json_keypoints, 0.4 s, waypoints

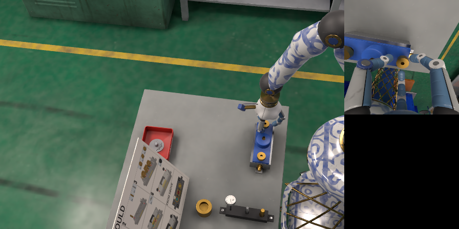R 376 -81 79, -2 0 -100, -34 -94 1, 43, tips 0 -30 147, 25 15 146, -26 14 147. Base. Camera 417 793 1558, 17 -50 -85, -98 -19 -9
{"arm": {"points": [378.2, -80.7, 198.7, 387.1, -51.3, 78.5, 365.8, -110.6, 78.9], "thumb": [0.0, -29.8, 146.8], "index": [25.4, 14.5, 146.3], "middle": [-25.8, 14.4, 146.9]}, "base": [0.0, 0.0, 0.000]}

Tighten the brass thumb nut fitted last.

{"arm": {"points": [378.0, -84.2, 198.6, 360.0, -56.9, 78.8, 393.5, -110.6, 78.3], "thumb": [0.0, -30.1, 146.1], "index": [25.1, 14.3, 146.4], "middle": [-26.0, 14.4, 146.9]}, "base": [0.1, 0.3, 0.000]}
